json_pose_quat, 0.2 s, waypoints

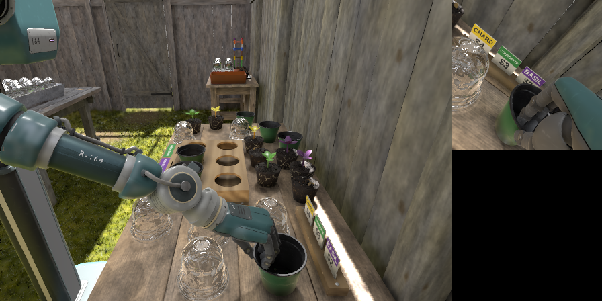R 620 -406 79, 23 2 -97, 97 -1 23, 3, tips 15 35 125, 21 53 126, 4 53 125, -13 52 122, -28 52 110. Base. Camera 526 -764 470, 8 90 -43, 100 -9 -1
{"arm": {"position": [0.620, -0.406, 0.079], "rotation": [0.077, 0.704, 0.700, 0.089], "gripper": 0.003, "thumb": [0.015, 0.035, 0.125], "index": [0.021, 0.053, 0.126], "middle": [0.004, 0.053, 0.125], "ring": [-0.013, 0.052, 0.122], "little": [-0.028, 0.052, 0.110]}, "base": [0.000, 0.000, 0.000]}

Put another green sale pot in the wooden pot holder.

{"arm": {"position": [0.617, -0.392, 0.149], "gripper": 0.000, "thumb": [0.016, 0.050, 0.121], "index": [0.021, 0.044, 0.123], "middle": [0.004, 0.052, 0.124], "ring": [-0.012, 0.049, 0.121], "little": [-0.028, 0.049, 0.109]}}
